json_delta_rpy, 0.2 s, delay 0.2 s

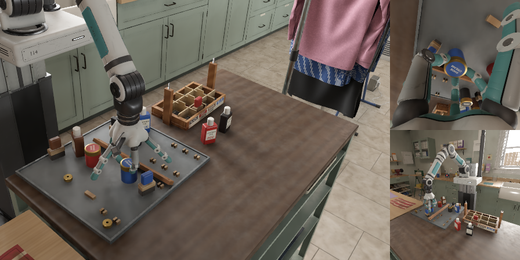R 631 -104 968, 0 1 -100, -87 50 0, 43, tips 0 -29 146, 108 -35 133, 18 25 146, -17 24 146, -107 -35 134. Base. Camera 1215 -725 1683, -43 70 -57, 82 57 9

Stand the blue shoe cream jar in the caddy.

{"arm": {"position": {"x": -9.7, "y": 46.7, "z": 27.2}, "rotation": {"roll": -0.1, "pitch": -0.1, "yaw": 1.3}, "grip": 0.18, "index": {"index_x": -3.5, "index_y": 1.2, "index_z": 2.4}, "little": {"little_x": 1.1, "little_y": 0.3, "little_z": 0.4}}}
